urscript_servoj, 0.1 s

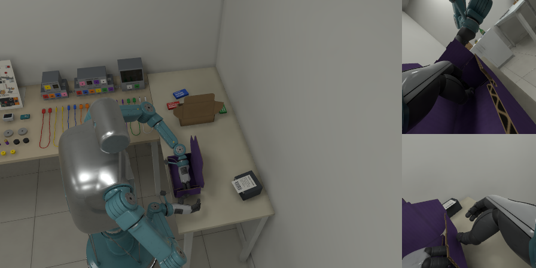R joints 46 49 -104 130 138 91 0, 407 -157 892, 74 56 -38, 60 -80 0, 45, tips 17 16 124, 21 76 125, 4 76 125. L joints 67 23 -100 83 -42 24 90, 408 -64 815, 1 -43 -90, 11 90 -43, 0, tips 16 -45 119, 20 -57 123, 4 -60 122. Torso joints 315. Base. Camera 60 -867 2387, 28 56 -78, 92 -38 6
servoj([0.8045, 0.8570, -1.8110, 2.2644, 2.4012, 1.5855, 0.0073]) # right
rq_move(136) # right
set_thumb([0.017, 0.016, 0.124]) # right
set_index([0.021, 0.076, 0.125]) # right
set_middle([0.004, 0.076, 0.125]) # right
servoj([1.1732, 0.4069, -1.7379, 1.4414, -0.7294, 0.4236, 1.5755]) # left
rq_move(255) # left
set_thumb([0.016, -0.045, 0.119]) # left
set_index([0.020, -0.057, 0.123]) # left
set_middle([0.004, -0.060, 0.122]) # left
set_torso([0.315])
set_base([0.000, 0.000, 0.0000])

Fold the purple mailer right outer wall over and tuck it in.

servoj([0.8009, 0.8255, -1.8003, 2.2631, 2.4092, 1.6061, -0.0149]) # right
rq_move(126) # right
set_thumb([0.015, 0.013, 0.124]) # right
set_index([0.021, 0.075, 0.125]) # right
servoj([1.1791, 0.4027, -1.7500, 1.4393, -0.7341, 0.4229, 1.5825]) # left
set_thumb([0.016, -0.042, 0.121]) # left
set_index([0.020, -0.056, 0.123]) # left
set_middle([0.004, -0.060, 0.123]) # left
